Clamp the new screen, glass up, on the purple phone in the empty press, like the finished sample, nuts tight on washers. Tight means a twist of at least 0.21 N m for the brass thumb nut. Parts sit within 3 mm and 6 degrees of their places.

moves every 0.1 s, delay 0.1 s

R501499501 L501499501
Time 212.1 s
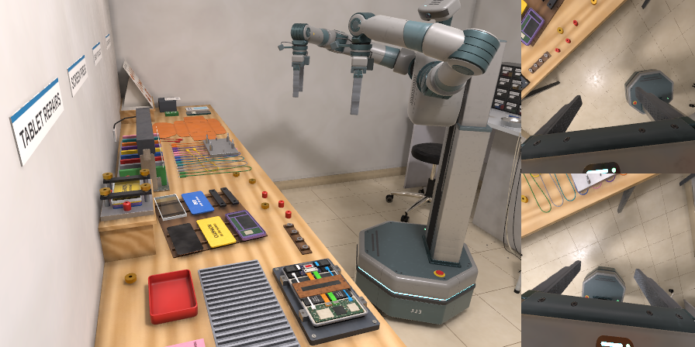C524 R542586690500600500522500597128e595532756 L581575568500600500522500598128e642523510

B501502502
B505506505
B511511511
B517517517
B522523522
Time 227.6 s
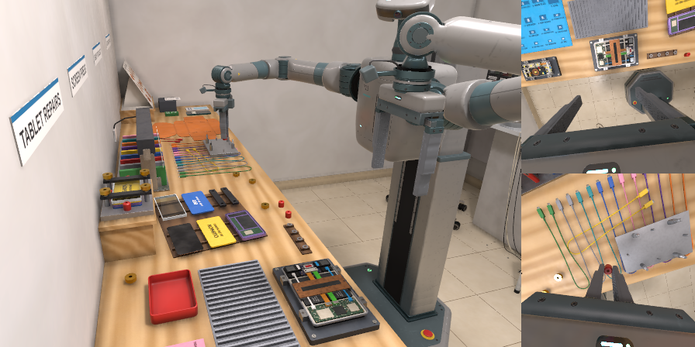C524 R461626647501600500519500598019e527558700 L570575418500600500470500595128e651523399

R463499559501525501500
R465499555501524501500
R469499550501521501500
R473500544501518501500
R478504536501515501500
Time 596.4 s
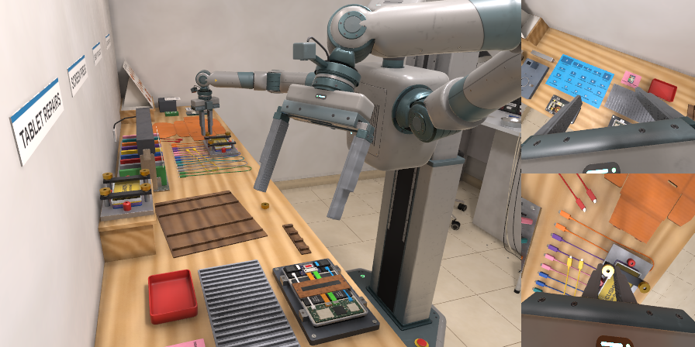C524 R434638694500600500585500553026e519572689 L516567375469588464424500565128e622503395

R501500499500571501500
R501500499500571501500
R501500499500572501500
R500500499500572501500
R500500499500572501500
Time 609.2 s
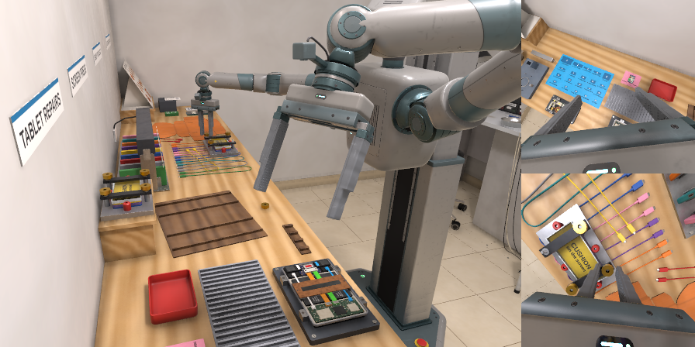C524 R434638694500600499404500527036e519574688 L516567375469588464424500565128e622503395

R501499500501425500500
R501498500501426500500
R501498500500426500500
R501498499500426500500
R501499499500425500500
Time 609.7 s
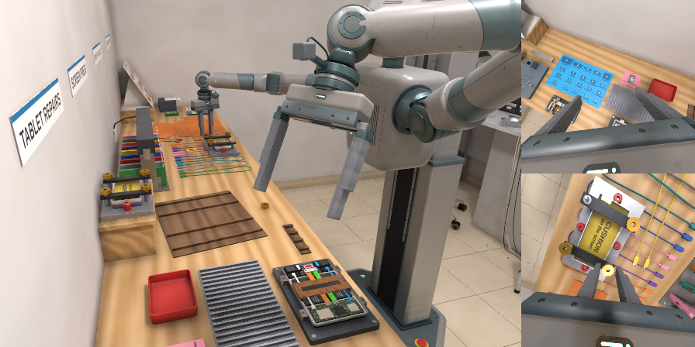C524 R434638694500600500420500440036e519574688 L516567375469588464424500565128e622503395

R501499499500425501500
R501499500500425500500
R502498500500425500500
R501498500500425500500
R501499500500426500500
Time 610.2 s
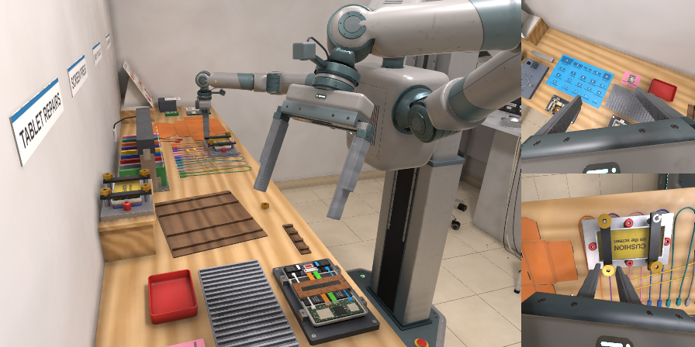C524 R434638694500600500519500402036e519574689 L516567375469588464424500565128e622503395

R501499500500426500500
R501499500500426500500
R501498500500425500500
R501498500500425500500
R501499500500425500500
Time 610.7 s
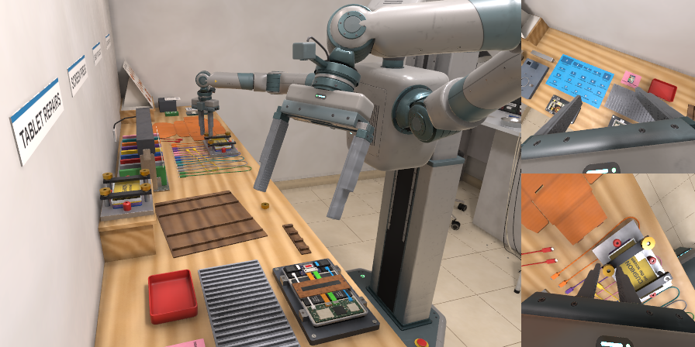C524 R434638694500600500593500464036e519573689 L516567375469588464424500565128e622503395

R501499499500425500500
R501499499500425500500
R501498499500426500500
R501498500500427500500
R501499500500436500500
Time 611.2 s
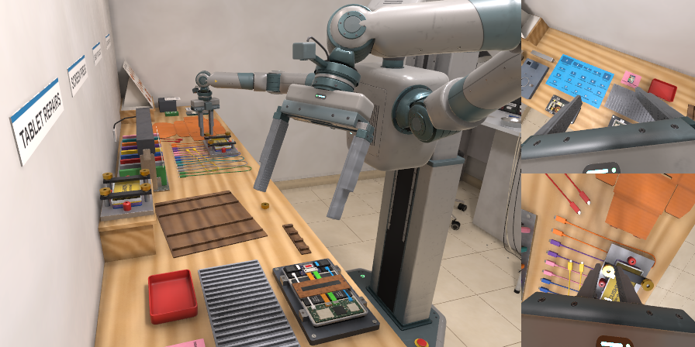C524 R434638694500600500585500552036e519573689 L516567375469588464424500565128e622503395

R501499500500447500484
R501499500500464500500
R501498499500479500500
hold
hold
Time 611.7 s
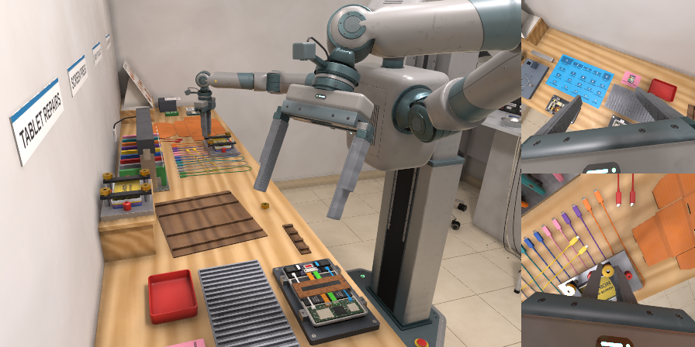C524 R434638694500600500533500594027e519573689 L516567375469588464424500565128e622503395

R501498500500499500491
hold
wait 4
R501498500500512500500
R501498500500527500500
R501498500500545500500e499498499
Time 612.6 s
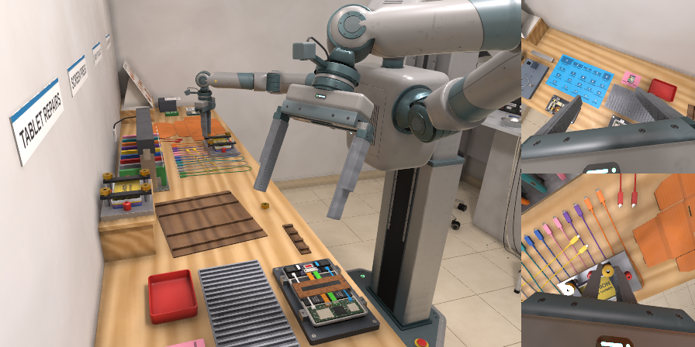C524 R434638694500600500534500594027e519573689 L516567375469588464424500565128e622503395

R501499500500559500500
R501499499500568500500
R501499499500572500500
R501499499500574500500
R501499499500574500500
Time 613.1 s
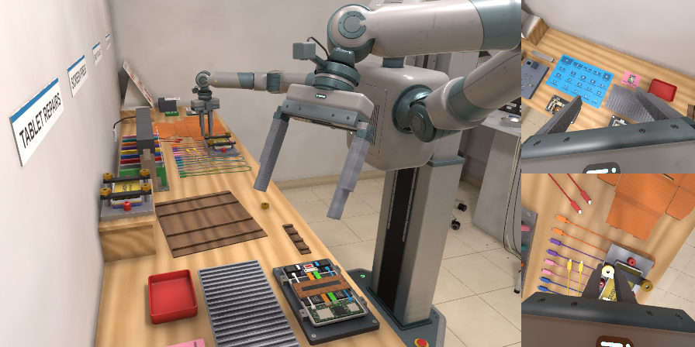C524 R434639694500600500584500554027e519572689 L516567375469588464424500565128e622503395

R501499499500575500500
R501499499500575500500
R500499499500575500500
R500499499500575500500
R500499499500574500500
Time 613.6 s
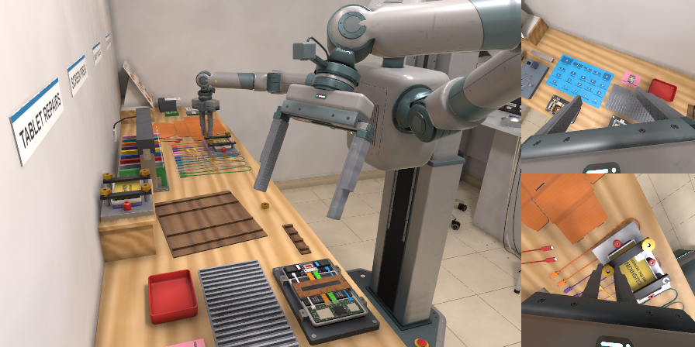C524 R434639694500600500585500448027e519573689 L516567375469588464424500565128e622503395

R500499499500572500500
R499499500500560501500
R499499500500545501500
R499498500500534501500
R499498500500528501500
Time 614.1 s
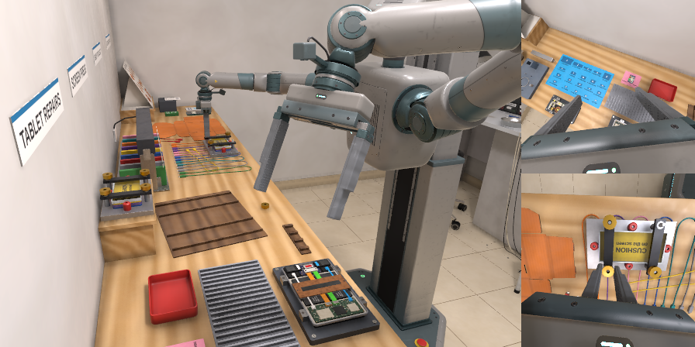C524 R435639694501600500519500402027e519574689 L516567375469588464424500565128e622503395

R499498500500526501500
R499498500500527501500
R499499500500540501500
R499499500500554501500
R499499500500566501500
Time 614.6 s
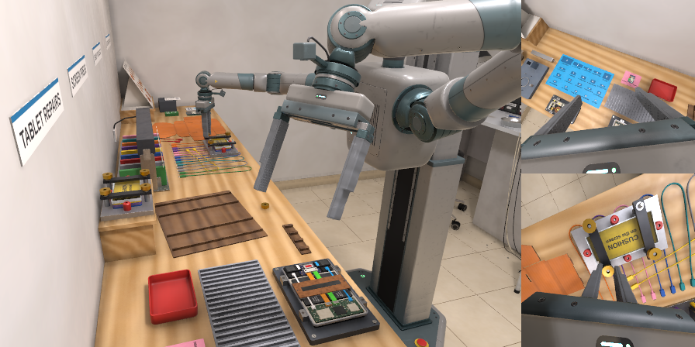C524 R435639694501600500473500404027e519574689 L516567375469588464424500565128e622503395

R499499501500571501500
R499499501500573501500
R499499501501574500500
R499499501501575500500
R500499501501575500500e499499499
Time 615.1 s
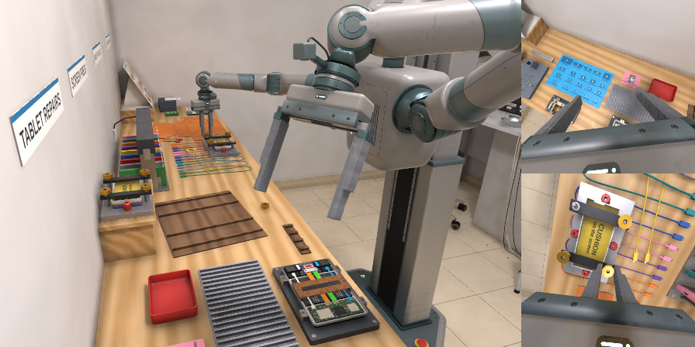C524 R434639694500600499407500464027e519574688 L516567375469588464424500565128e622503395

R500499501501575500500
R500499501501575500500
R500499501501575500500
R501499501500573500500
R501499501500564500500
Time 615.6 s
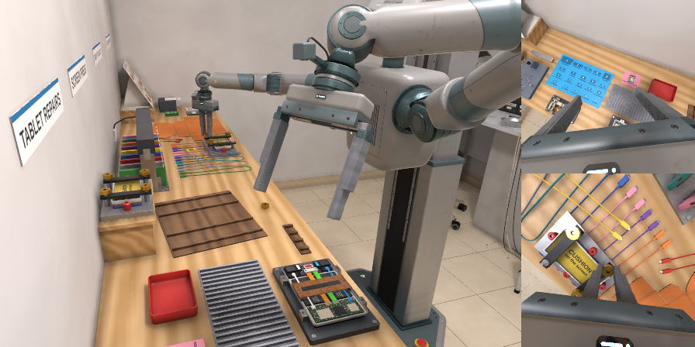C524 R434639694500600500421500561027e519574688 L516567375469588464424500565128e622503395

R501498501500553500510
R501498501500536500509
R501499500500521500500
hold
hold
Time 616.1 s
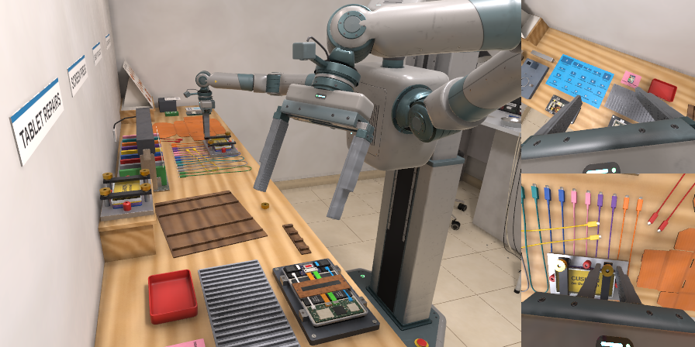C524 R434639694500600500474500597036e519575688 L516567375469588464424500565128e622503395

hold
hold
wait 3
R501498500500488500500
R501498500500474500500
R501498500500455500500
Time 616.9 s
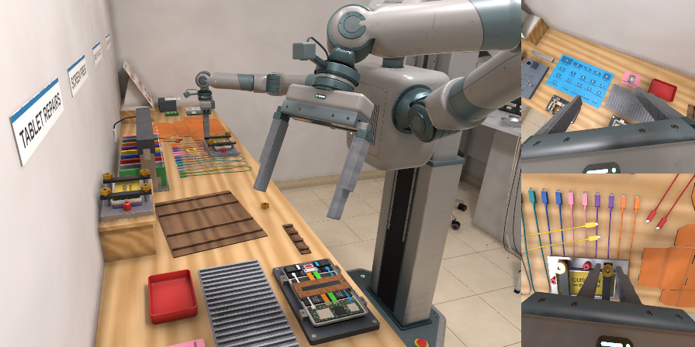C524 R434639694500600500477500597036e519575688 L516567375469588464424500565128e622503395

R501499499500441500500
R501499499500432501500
R501499499500428501500
R501498500500426501500
R502498500500425500500
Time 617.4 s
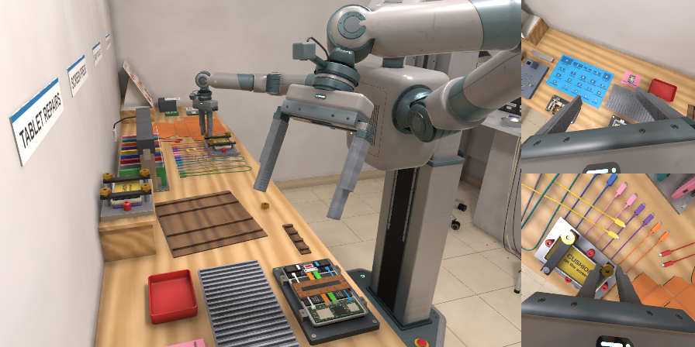C524 R434639694500600500416500555036e519575688 L516567375469588464424500565128e622503395

R501498500500425500500
R501499500500426500500
R501499500500426500500
R501499500500426501500
R501499500500425501500
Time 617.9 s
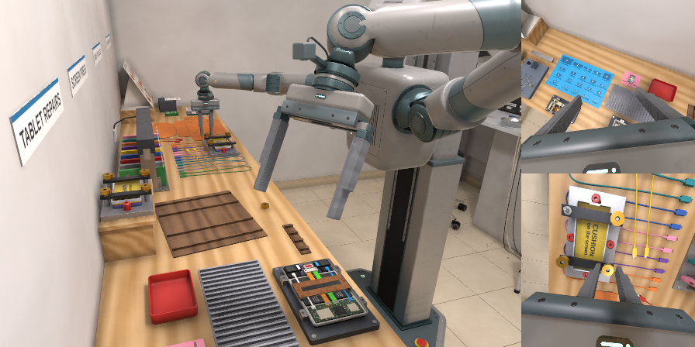C524 R434639694500600500405500467036e519574688 L516567375469588464424500565128e622503395

R501499500500425501500
R501499499500425500500
R501498499500425500500
R501498499500425500500
R501498500500425500500
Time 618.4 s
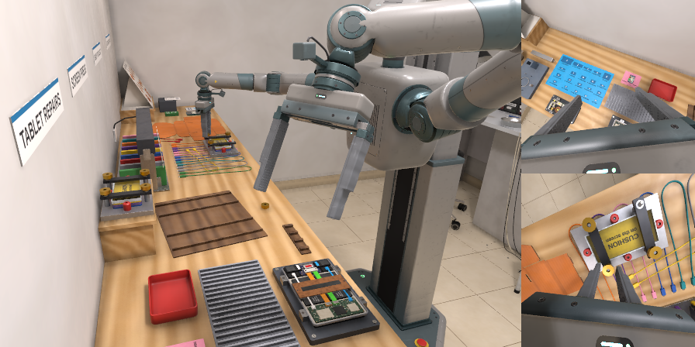C524 R434639694500600500488500401036e519574688 L516567375469588464424500565128e622503395

R501499500500426501500
R501499500500426501500
R502499500500426500500
R501498500500425500500
R501498500500425500500
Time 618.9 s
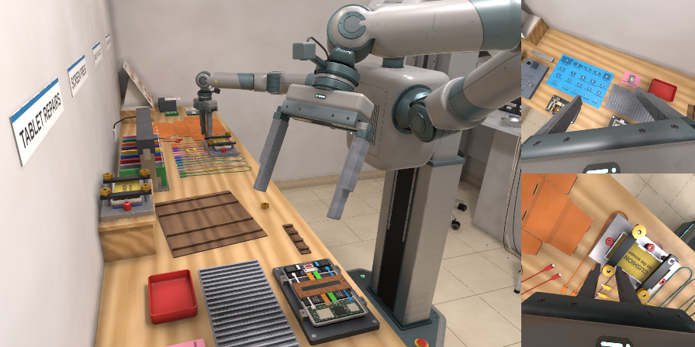C524 R434639694500600500578500437036e519573689 L516567375469588464424500565128e622503395

R501499499500425500500
R501499499500425500500
R501499500500425500500
R501498500500426500500
R501499500500427500500
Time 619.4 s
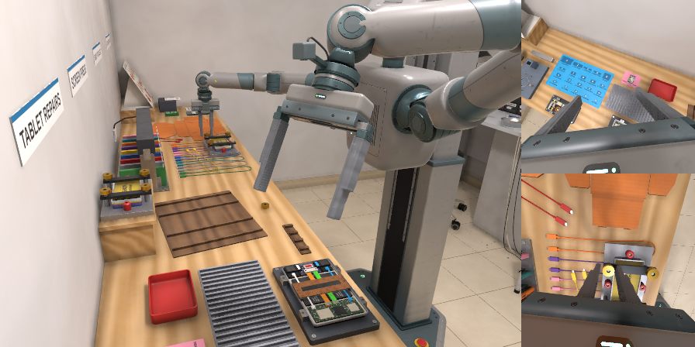C524 R434639694500600500594500534036e519573689 L516567375469588464424500565128e622503395

R501499500500436500500
R501499500500447500485
R501498500500464500500
R501498499500479500500
hold
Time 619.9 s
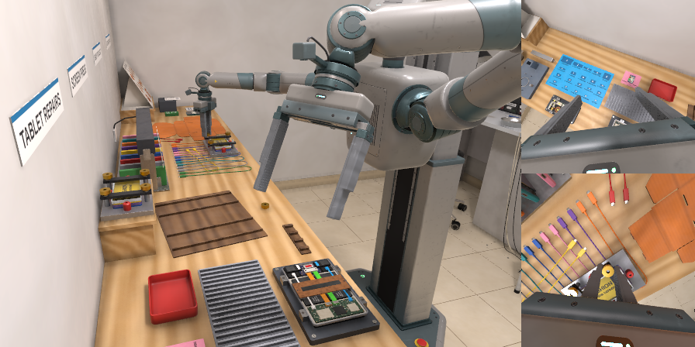C524 R434639694500600500543500590027e519573689 L516567375469588464424500565128e622503395

hold
R501498500500499500491
hold
hold
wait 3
R501498500500513500500
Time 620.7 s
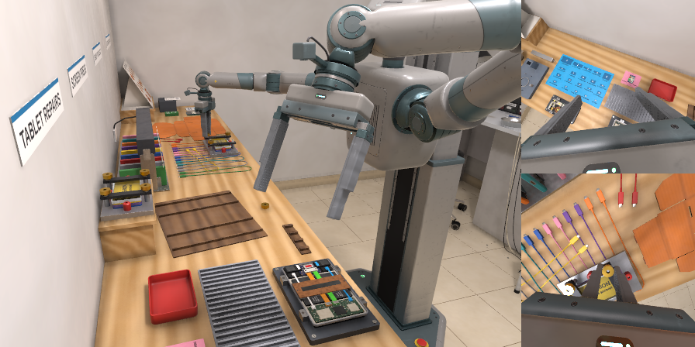C524 R434639694500600500531500595027e519573689 L516567375469588464424500565128e622503395

R501498500500527500500
R501498500500545500500
R501498500500559500500
R501498499500568500500e501497500
R501498499500572500500
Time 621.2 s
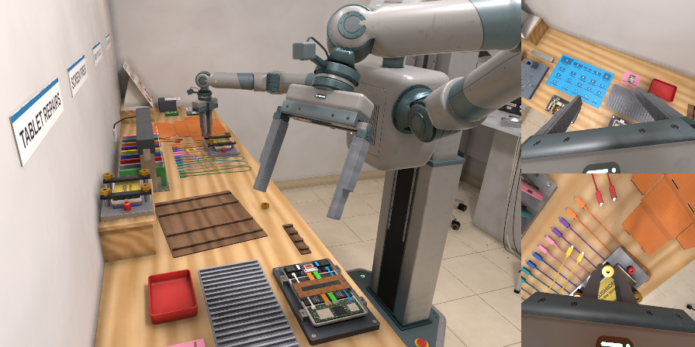C524 R434639694500600500566500575027e519573689 L516567375469588464424500565128e622503395

R501498499500574500500
R501498499500574500500
R501498499500574500500
R501498499500574500500
R500498499500575500500
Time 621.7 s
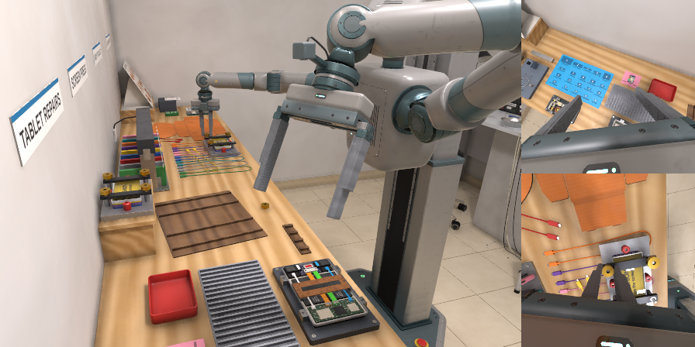C524 R434639694500600500599500486027e519572689 L516567375469588464424500565128e622504395

R500498499500572500500
R500498499500560500500
R499498499500545500500
R499498499500534500500
R499498499500528500500
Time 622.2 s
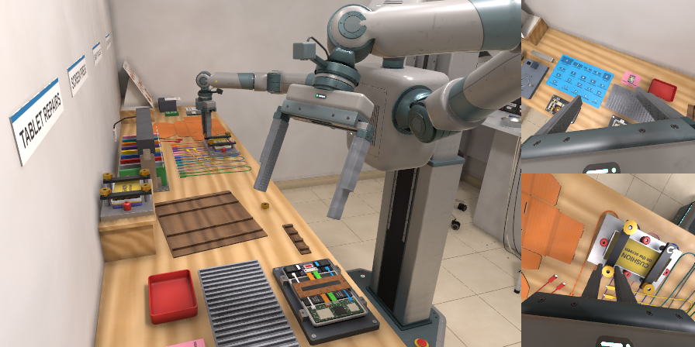C524 R435639694500600500552500414027e519573689 L516567375469588464424500565128e622504395

R499498500500526501500
R499498500500527501500
R499498500500540501500
R499498500500554501500
R499498500501566501500
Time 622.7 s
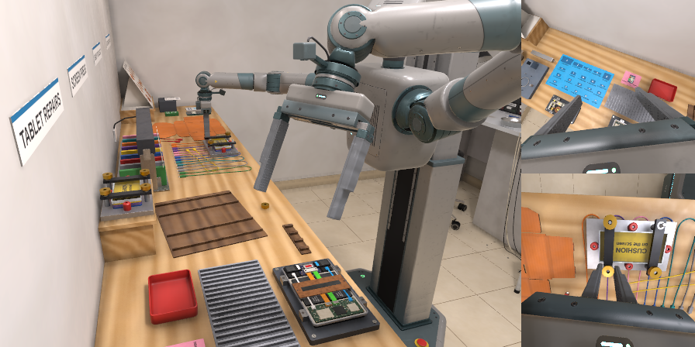C524 R435639694501600500514500401027e519573689 L516567375469588464424500565128e622504395

R499498500501571501500
R499498500501574501500
R499498501501574501500
R499498501501575501500
R499498501501575500500
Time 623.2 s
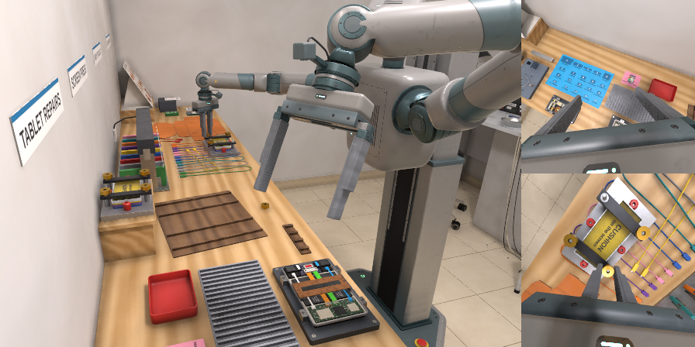C524 R435639694500600499428500430027e519574689 L516567375469588464424500565128e622504395

R499498501501575500500
R500498501501575500500
R500498501501575500500
R500498501501574500500
R500498501501574500500
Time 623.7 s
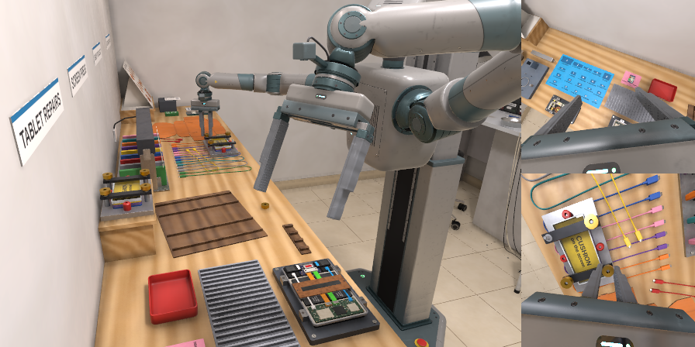C524 R434639694500600500403500525027e519574689 L516567375469588464424500565128e622504395

R501498501500573500500
R501498501500565500500
R501498501500553500510
R501498501500536500509
R501499500500521500500
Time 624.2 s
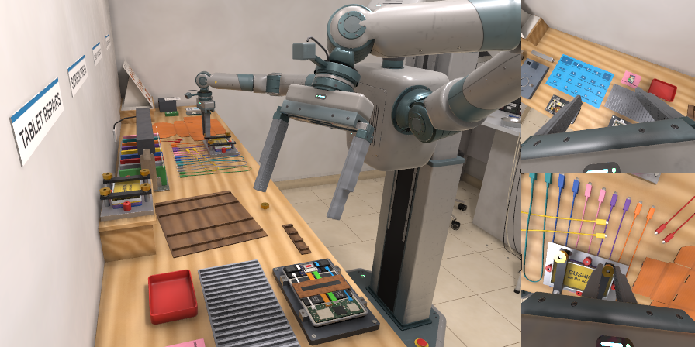C524 R434639694500600500461500592035e519575688 L516567375469588464424500565128e622504395

hold
hold
hold
hold
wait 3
R501498500500488500500
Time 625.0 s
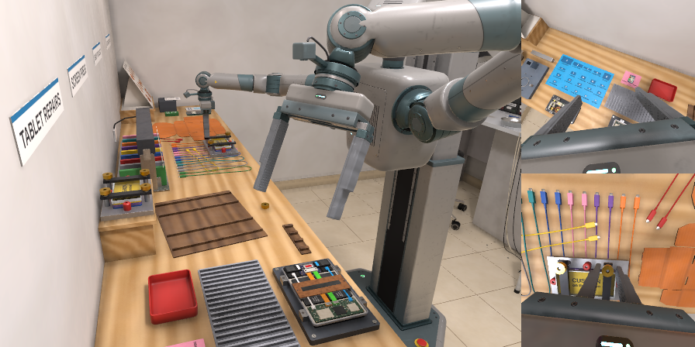C524 R434639694500600500479500598036e519575688 L516567375469588464424500565128e622504395

R501498500500474500500
R501498500500456500500
R501499499500443500500
R501499499500434501500
R501499500500430501500
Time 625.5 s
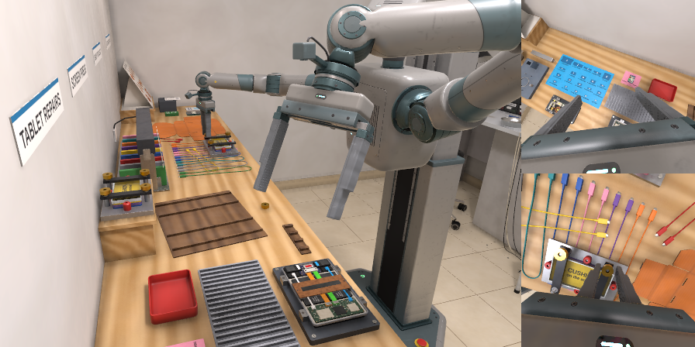C524 R434639694500600500444500583036e519575688 L516567375469588464424500565128e622504395

R502498500500428501500
R502498500500427500500
R501498499500427500500
R501499500500427500500
R501499500500427500500
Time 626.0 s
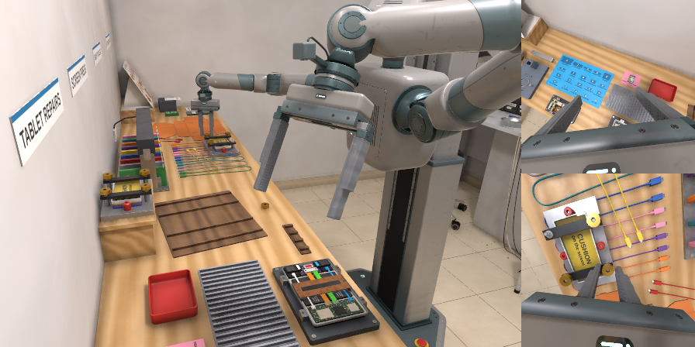C524 R434639694500600500400500501036e519575688 L516567375469588464424500565128e622504395

R501499500500427501500
R501499500500427501500
R501498500500427501500e499497500
R501498500500427500500
R501498500500428500500
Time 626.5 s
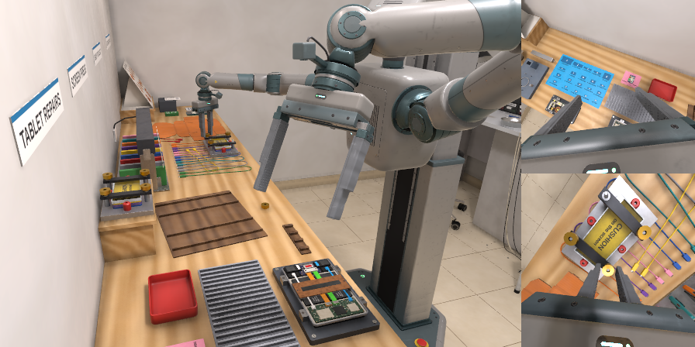C524 R434639694500600500445500416036e519574689 L516567375469588464424500565128e622504395

R501499499500428500500
R501499499500427500500
R501499500500427501500
R501498500500427501500
R501498500500427501500
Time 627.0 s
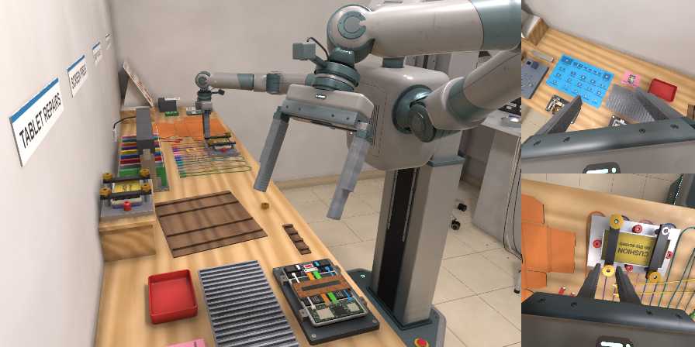C524 R434639694500600500540500408036e519574688 L516567375469588464424500565128e622503395

R501499499500427500500
R501499499500427500500
R501499499500428500500
R501499500500428500500
R501498500500429500500
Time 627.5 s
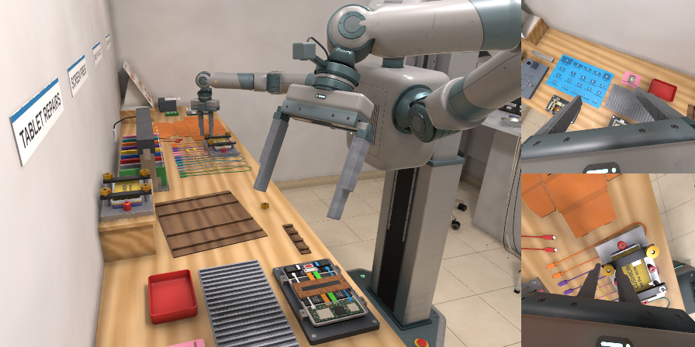C524 R434639694500600500599500483036e519573689 L516567375469588464424500565128e622503395

R501498500500437500500
R501499500500448500485
R501499500500465500500
R501499500500480500500
hold
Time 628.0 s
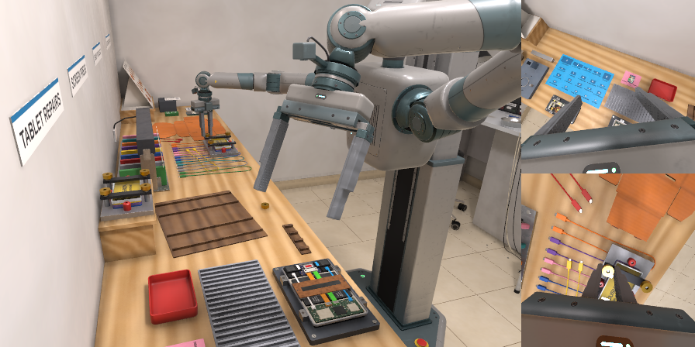C524 R434639694500600500581500559026e519573689 L516567375469588464424500565128e622503395

hold
R501499499500499501492
hold
hold
hold
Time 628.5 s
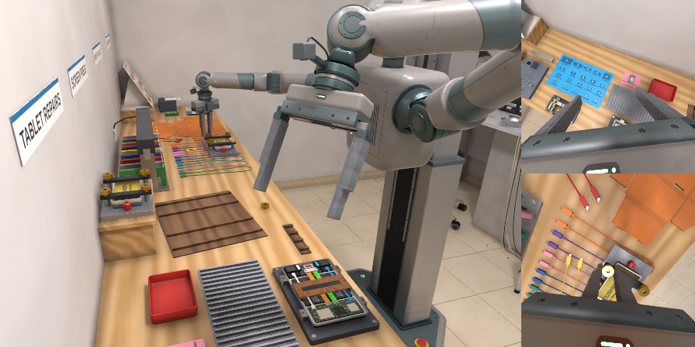C524 R434639694500600500576500565026e519573689 L516567375469588464424500565128e622503395

R501499499500500500500
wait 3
R501499499500512500500
R501499499500526500500
R501499499500544500500
R501499499500557500500
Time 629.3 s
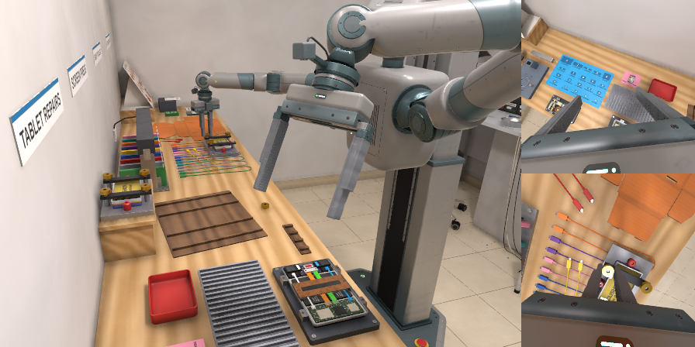C524 R434639694500600500585500553026e519573689 L516567375469588464424500565128e622503395

R501499499500566500500
R501499499500570500500
R500499499500572500500
R500499499500573500500e499497499
R500499499500573500500
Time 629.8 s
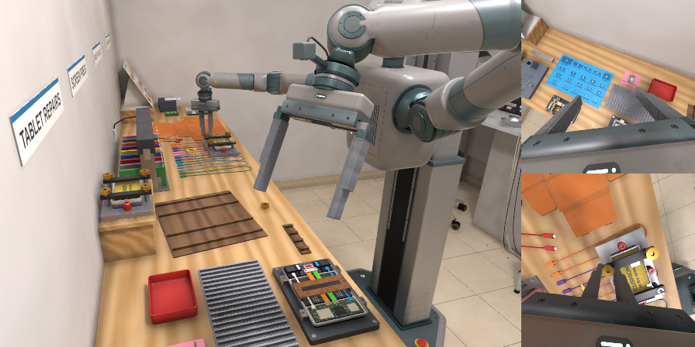C524 R434639694500600500594500467026e519573689 L516567375469588464424500565128e622503395

R500499499500573501500
R500499500500573501500
R500499500500573501500
R500499500500573501500
R499499500500573500500
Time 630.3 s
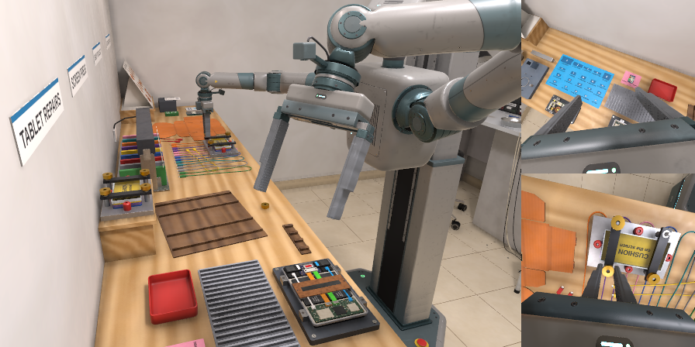C524 R435639694500600500524500403026e519573689 L516567375469588464424500565128e622503395

R499499500500573500500
R499499500500573500500
R499499500501573501500
R499499501501573501500
R499499501501573500500
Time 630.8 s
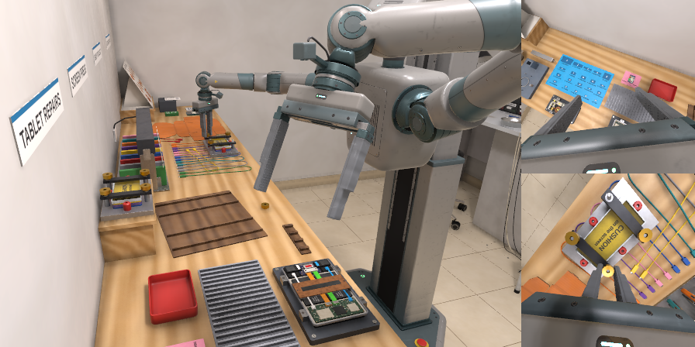C524 R434639694500600499433500426026e519573689 L516567375469588464424500565128e622503395

R500499501501574500500
R500499501501574500500
R500499501501573500500
R500499501501573500500
R500499501500571500500
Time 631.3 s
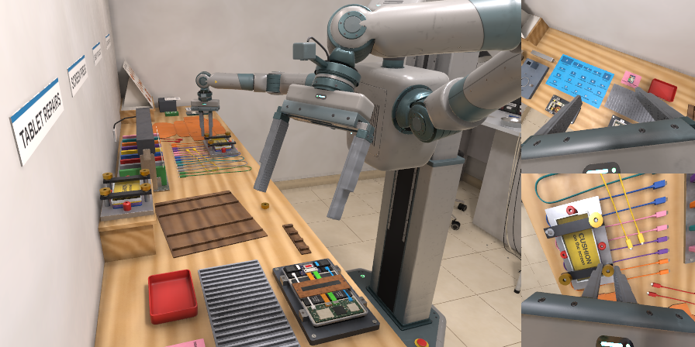C524 R434639694500600500400500506026e519574689 L516567375469588464424500565128e622503395

R501499499500487500500
hold
hold
hold
hold
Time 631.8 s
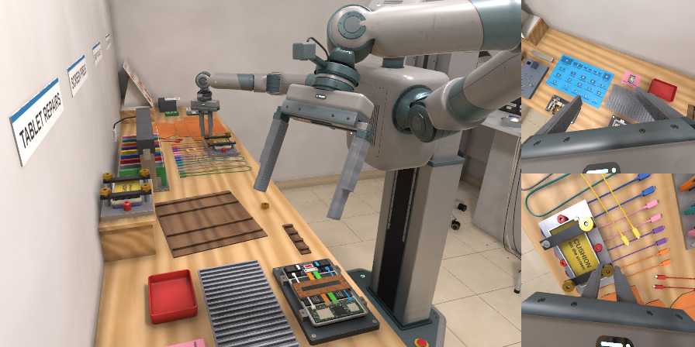C524 R434639694500600500402500520027e519574689 L516567375469588464424500565128e622503395

R501499501500498500500
R501499501500503500500
R501499501500508500500
R501499501500512500500
R501499500500514500500
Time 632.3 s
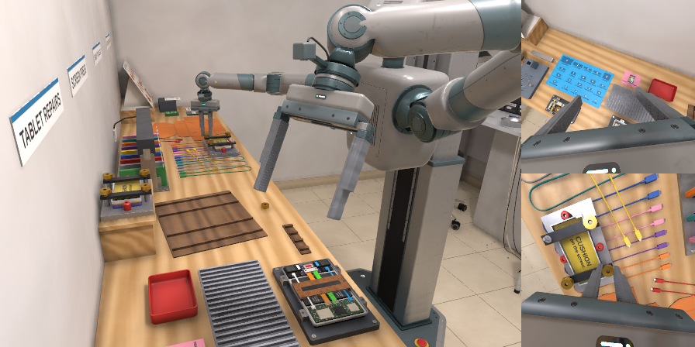C524 R434639694500600500402500518026e519574688 L516567375469588464424500565128e622503395

R501499500500514500500
R501499500500500500500
hold
hold
hold
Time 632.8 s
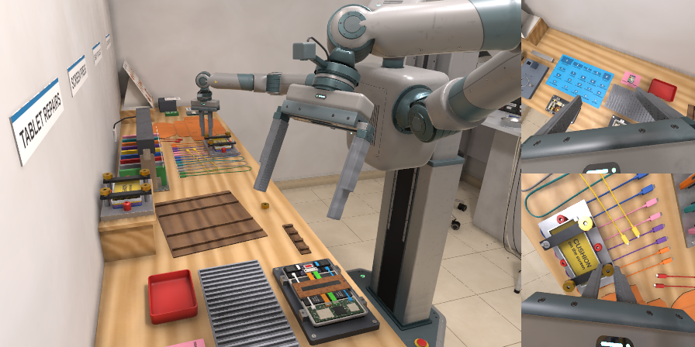C524 R434639694500600500403501526027e519574688 L516567375469588464424500565128e622503395

hold
R501499499500499500510
hold
hold
hold
